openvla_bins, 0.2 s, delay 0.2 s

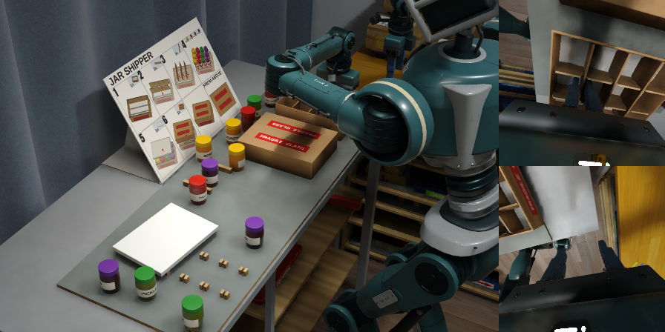R 418 -275 2117, 0 82 58, 51 -50 70, 60. L 241 -164 2065, 1 82 58, -86 -29 42, 12. Base. Camera 1120, 0 -82 -58

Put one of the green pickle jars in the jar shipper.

128 128 128 128 128 128 139 128 122 124 128 128 128 30 128 128 128
